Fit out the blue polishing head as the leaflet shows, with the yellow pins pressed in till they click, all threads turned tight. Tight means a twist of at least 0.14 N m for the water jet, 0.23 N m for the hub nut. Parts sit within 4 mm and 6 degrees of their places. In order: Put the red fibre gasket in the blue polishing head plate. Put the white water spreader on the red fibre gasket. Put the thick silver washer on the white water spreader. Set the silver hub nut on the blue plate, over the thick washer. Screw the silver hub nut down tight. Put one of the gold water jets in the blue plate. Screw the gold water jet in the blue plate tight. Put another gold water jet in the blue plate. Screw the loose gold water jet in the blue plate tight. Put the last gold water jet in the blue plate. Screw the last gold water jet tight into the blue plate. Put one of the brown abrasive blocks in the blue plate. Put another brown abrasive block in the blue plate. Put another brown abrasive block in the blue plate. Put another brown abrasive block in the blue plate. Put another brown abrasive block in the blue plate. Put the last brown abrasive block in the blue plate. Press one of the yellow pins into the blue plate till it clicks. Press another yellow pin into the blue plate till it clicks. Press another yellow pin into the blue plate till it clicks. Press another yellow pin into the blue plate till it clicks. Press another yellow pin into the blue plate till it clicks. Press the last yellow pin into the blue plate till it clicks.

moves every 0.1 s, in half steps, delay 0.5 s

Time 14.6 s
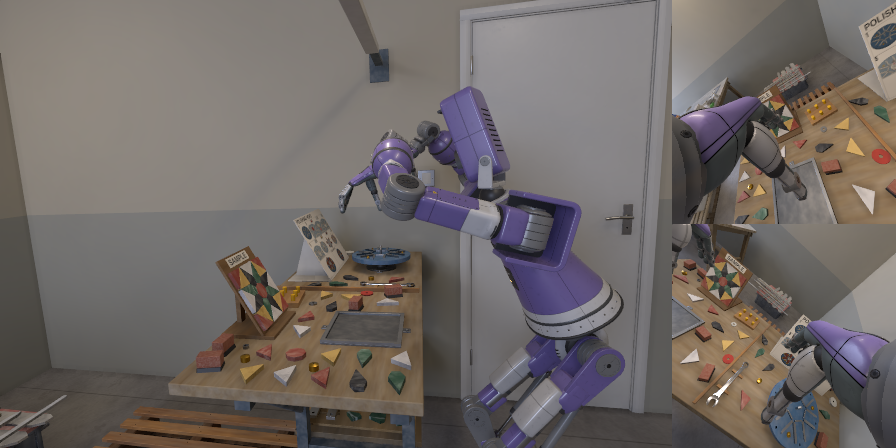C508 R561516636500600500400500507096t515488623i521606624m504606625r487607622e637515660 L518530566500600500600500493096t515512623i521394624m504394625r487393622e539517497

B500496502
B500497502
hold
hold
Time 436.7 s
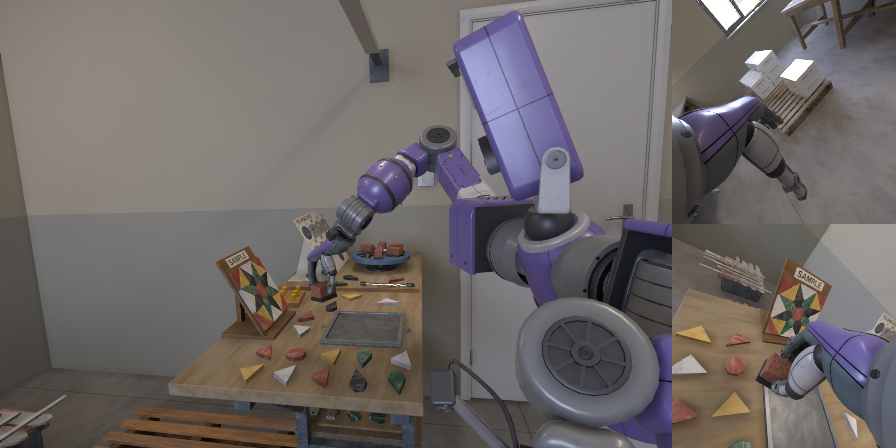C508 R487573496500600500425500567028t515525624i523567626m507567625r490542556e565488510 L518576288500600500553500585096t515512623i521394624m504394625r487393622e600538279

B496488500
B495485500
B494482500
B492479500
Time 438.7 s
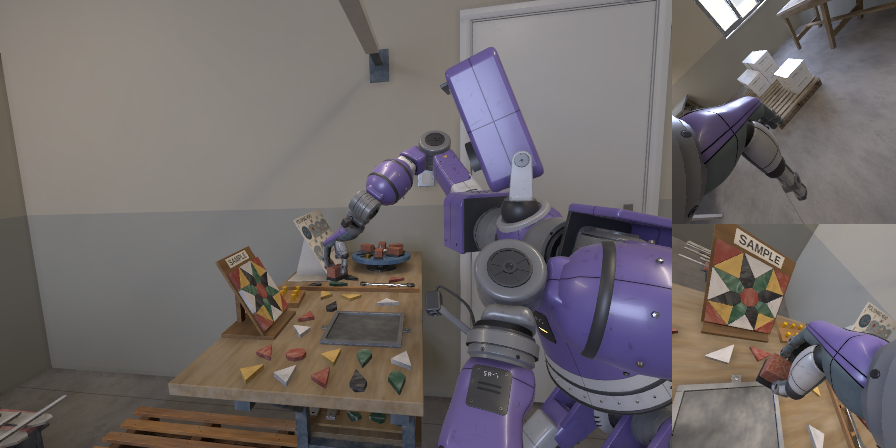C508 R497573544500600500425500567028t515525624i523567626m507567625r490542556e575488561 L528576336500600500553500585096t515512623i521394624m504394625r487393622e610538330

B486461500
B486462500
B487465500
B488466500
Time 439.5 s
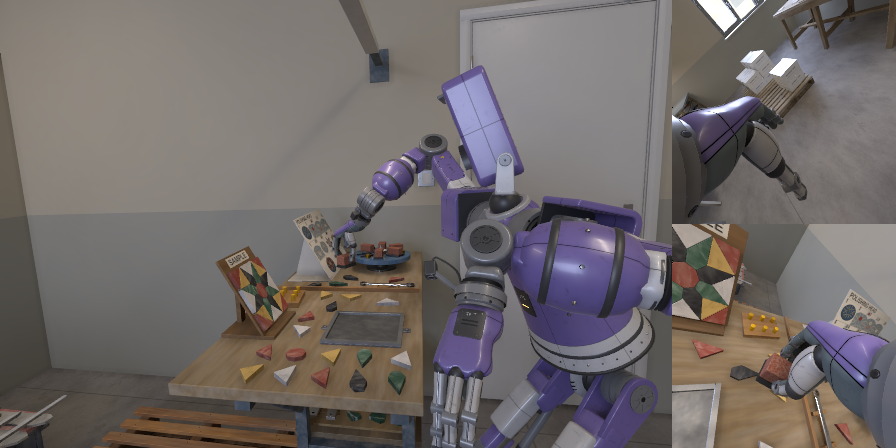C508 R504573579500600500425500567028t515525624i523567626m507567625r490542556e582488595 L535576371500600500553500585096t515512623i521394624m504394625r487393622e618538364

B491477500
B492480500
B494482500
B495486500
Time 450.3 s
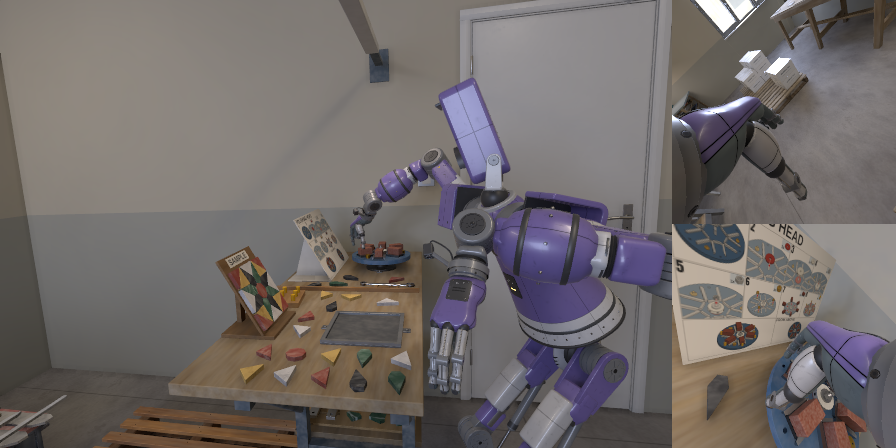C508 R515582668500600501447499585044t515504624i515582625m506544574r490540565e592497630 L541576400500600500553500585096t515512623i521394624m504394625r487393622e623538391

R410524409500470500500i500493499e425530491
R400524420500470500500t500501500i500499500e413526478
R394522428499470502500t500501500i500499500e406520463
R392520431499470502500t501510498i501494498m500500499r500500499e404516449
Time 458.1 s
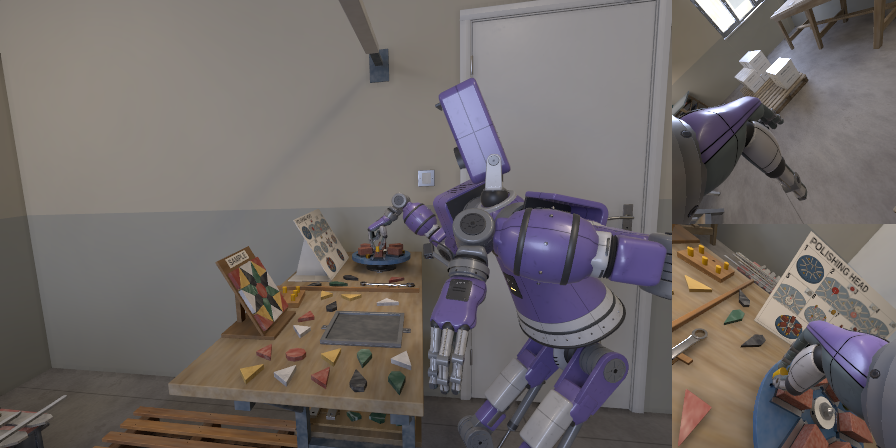C508 R539587669500600499402500521004t516533624i517557625m506545562r490543556e610582629 L541576400500600500553500585096t515512623i521394624m504394625r487393622e623538391

hold
R499502502
R499506502
R500510500
R500512500
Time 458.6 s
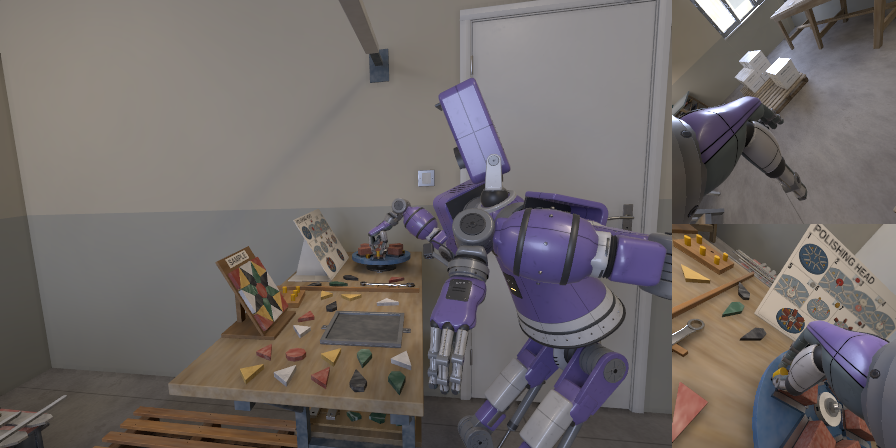C508 R539590670500600500402500520004t516533624i517557625m506545562r490543556e610582629 L541576400500600500553500585096t515512623i521394624m504394625r487393622e623538391

R500512500
R500510500t503516495
hold
hold
hold
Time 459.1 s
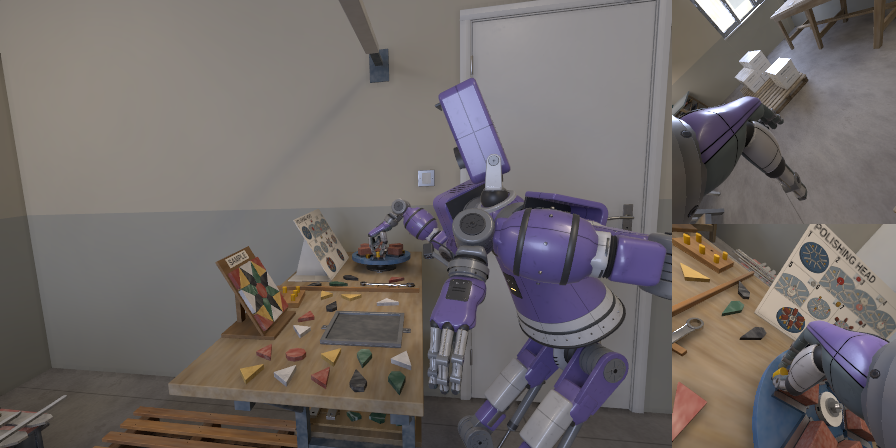C508 R539592670500600500402500521004t516533624i517557625m506545562r490543556e610583629 L541576400500600500553500585096t515512623i521394624m504394625r487393622e623538391

R503508500
R503514500t503517494i502482493
R503518500
R503516500501500498500
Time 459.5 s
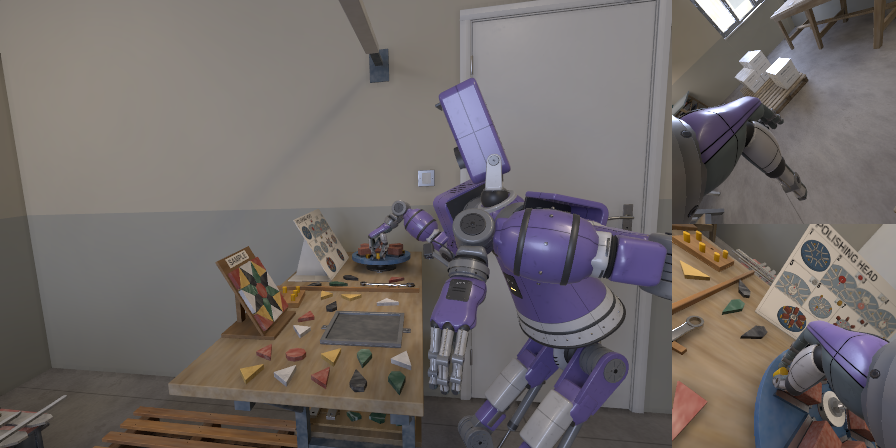C508 R539593670500600500402500521004t517533624i517557625m506545562r490543556e611583628 L541576399500600500553500585096t515512623i521394624m504394625r487393622e623538391

R503518500
R504520501
R504522501t500516495
R504524501
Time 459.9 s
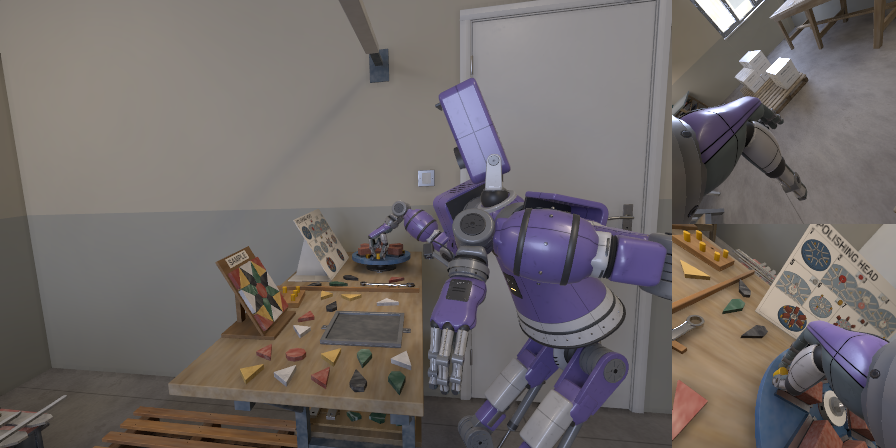C508 R539593670499600500402499520003t518533624i516557625m506545562r490543556e611584628 L541576399500600500553500585096t515512623i521394624m504394625r487393622e623538391

hold
R506520499
R506522499
hold
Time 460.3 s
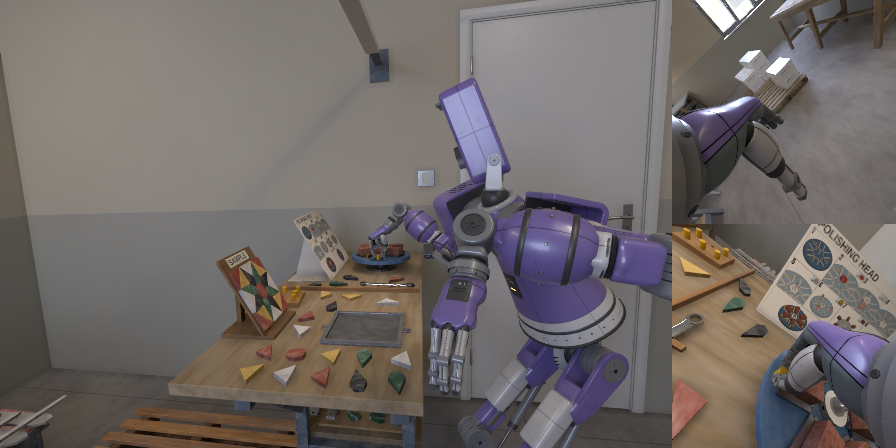C508 R539594670499600501402499520003t519534624i516558625m506545562r490543556e611585627 L541576399500600500553500585096t515512623i521394624m504394625r487393622e623538391

Rt499516495
hold
Rt499515495
R503514500t500507498i502491497
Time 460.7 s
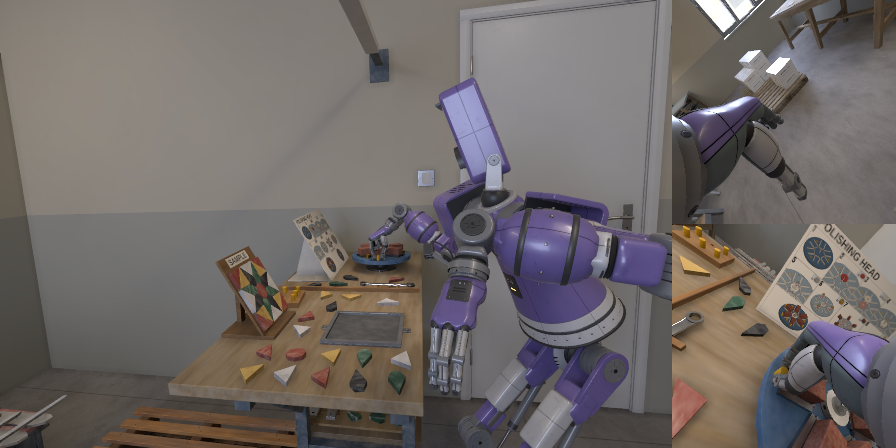C508 R539595670499600501402499520003t518534624i516558626m506545562r490543556e612585627 L541576399500600500553500585096t515512623i521394624m504394625r487393622e623538391

R500500500t501500500i500499500
R499496502t500499500i500501500
Rt500498500i500501500
R500498500t500498500i500502500
R500496500t500497500i500503500
R500480500t499492500i499509499m500500502r500499504
R500458500t498494500m500499507r500498506
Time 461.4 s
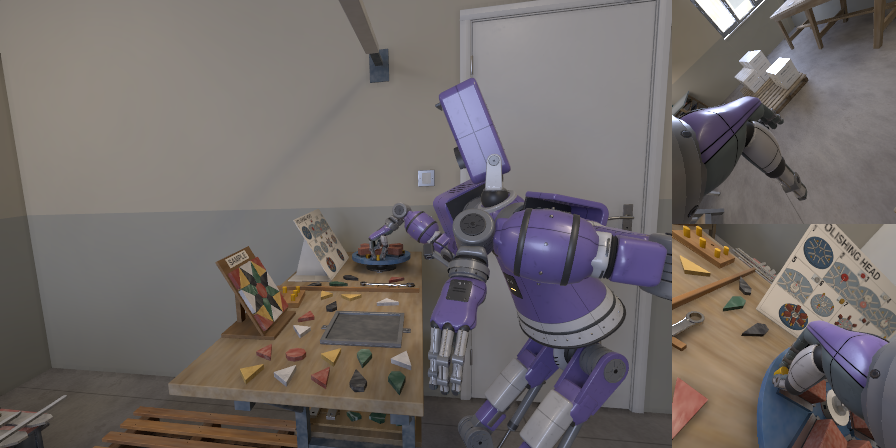C508 R539595670500600501402500520005t518533624i516560626m506545562r490543556e611584628 L541576400500600500553500585096t515512623i521394624m504394625r487393622e623538391

R485440490m500499505r500498506
R463436476500502500500t498499500i500501500m500499507r500499505
R435454457500506500500m500500505r500500504
R411482442500508500500m500500505
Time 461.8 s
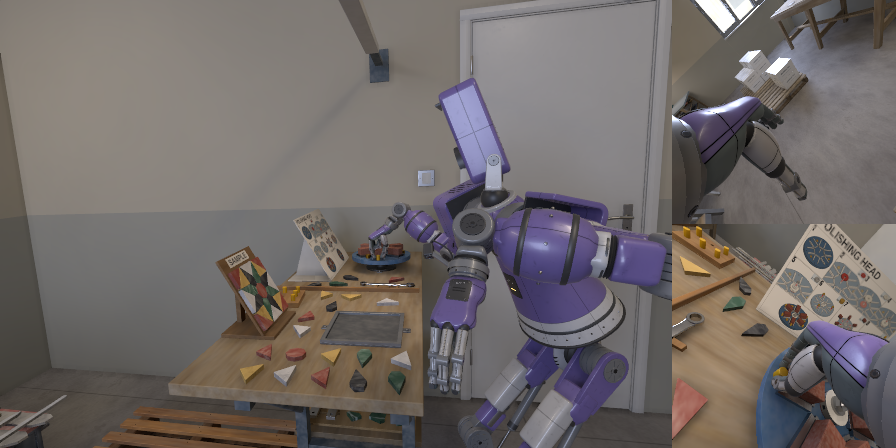C508 R539594670500600500402500521009t518529624i516563626m506545562r490542556e611584628 L541576400500600500553500585096t515512623i521394624m504394625r487393622e623538391

R398500433500508500500
R393510430499506502500
R397516430499506502500
R397520430499508502500
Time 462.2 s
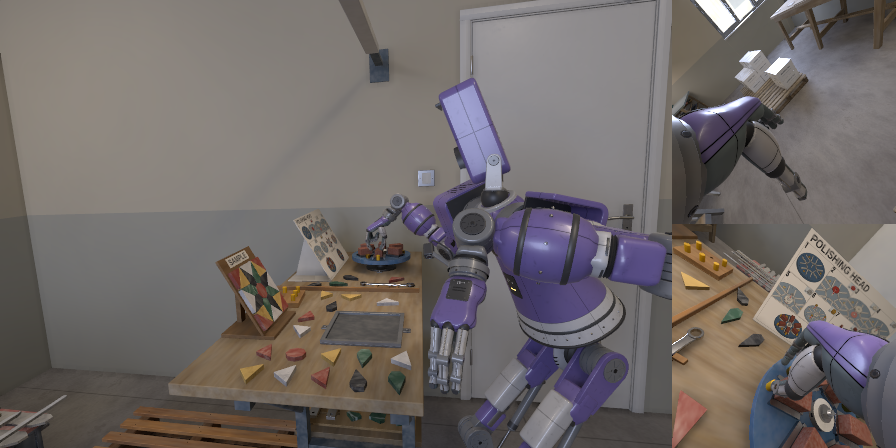C508 R534582667500600501402500522017t516524624i515570625m506543570r490540564e606578632 L541576400500600500553500585096t515512623i521394624m504394625r487393622e623538391

R401522435500508503500
R409520441500506503500
R420518446499506502500e454428514
R430516453e454440507
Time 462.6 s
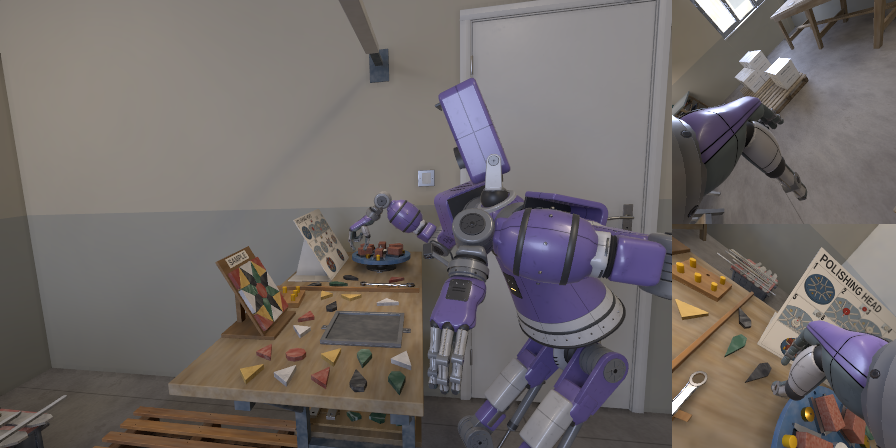C508 R513582653501600500404501527017t515524624i515569625m506543574r490540566e597572635 L541576400500600500553500585096t515512623i521394624m504394625r487393622e623538391

R439516462499506502500e446488489
R440514463e437544468
R429516455499504502500
R411520442499506502500
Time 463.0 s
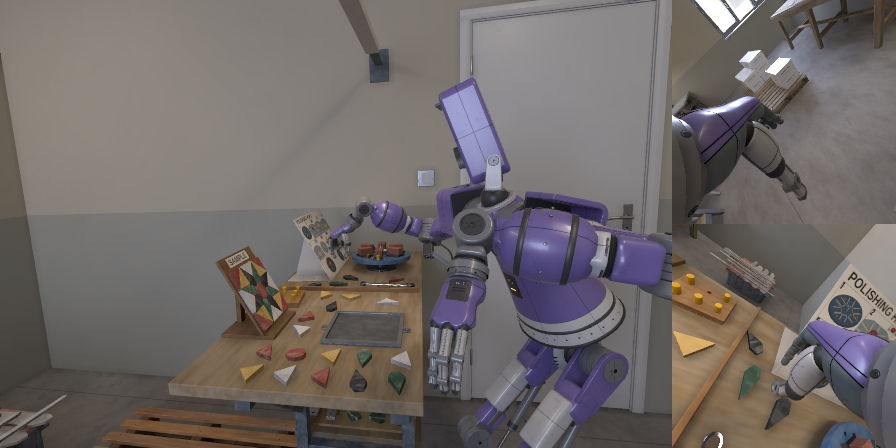C508 R494587640501600501405500532017t515524624i515569625m506543574r490541566e587560638 L541576400500600500553500585096t515512623i521394624m504394625r487393622e623538391

R401522435500508503500
R396522429502508501500
R399522431502506501500
R411518439502506501500
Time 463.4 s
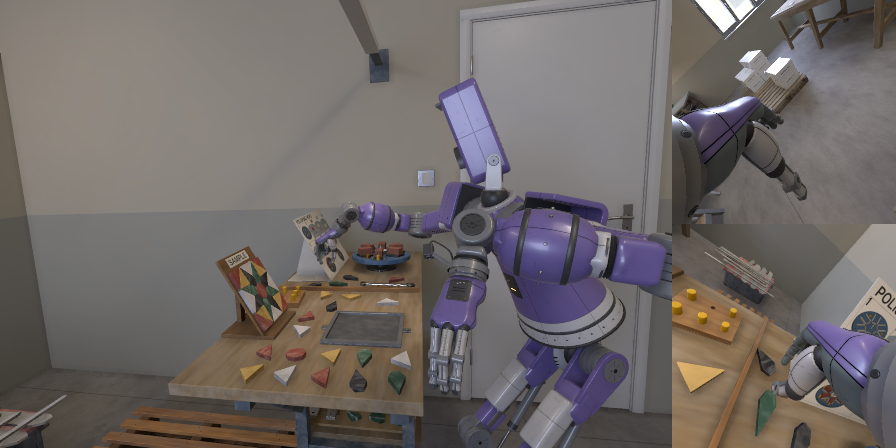C508 R481590631501600500406501535017t515524624i515569625m506543574r490541566e573563632 L541576400500600500553500585096t515512623i521394624m504394625r487393622e623538391

R427516451502506501500
R448512466
R469510481500502503500
R486506492
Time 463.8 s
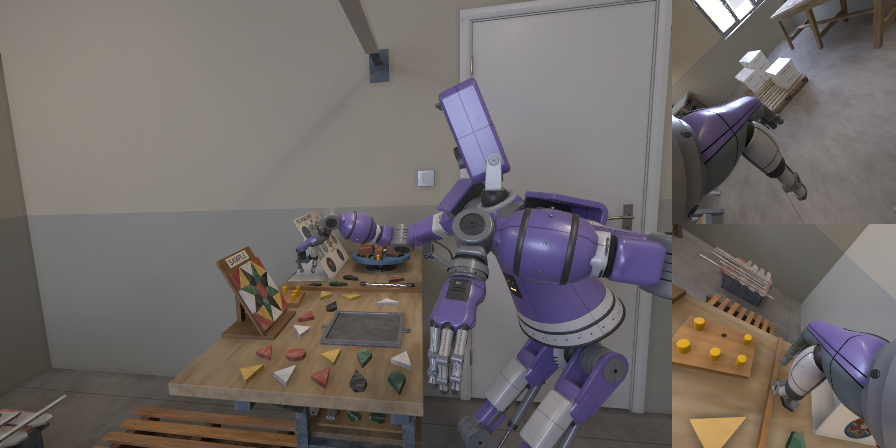C508 R461594618501600500408501540017t515524624i515569625m506543574r490541566e552569615 L541576400500600500553500585096t515512623i521394624m504394625r487393622e623538391

hold
hold
hold
hold
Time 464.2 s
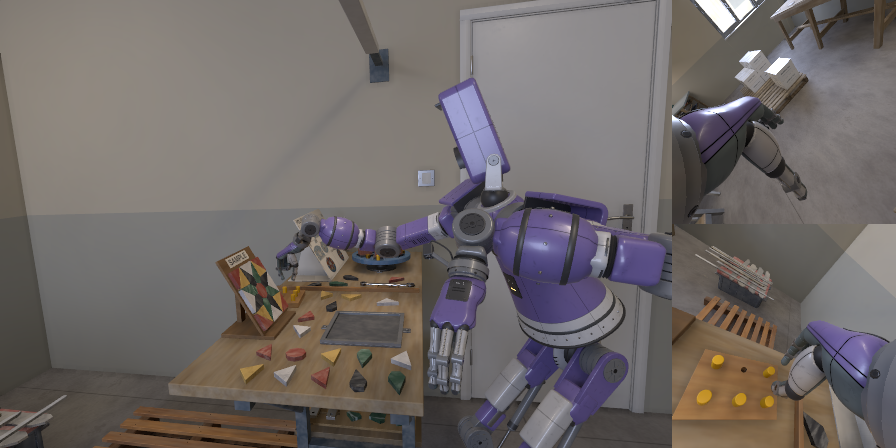C508 R447597608501600500410501543017t515524624i515569625m506543574r490541566e541567603 L541576399500600500553500585096t515512623i521394624m504394625r487393622e623538391

R498520506
R495538511
R494546508
R498538503
R500524500
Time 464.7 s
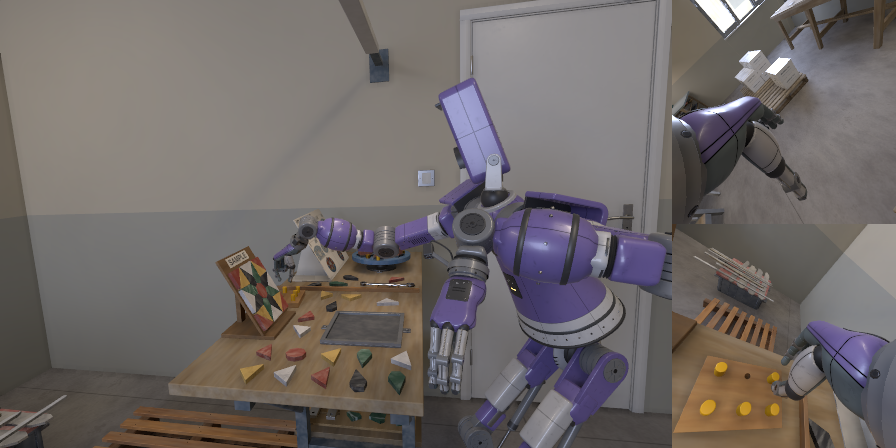C508 R446597608500600500410500543017t515524624i515569625m506543574r490541566e541567603 L541576400500600500553500585096t515512623i521394624m504394625r487393622e623538391

R500508500
hold
hold
Rt500504500i500496500
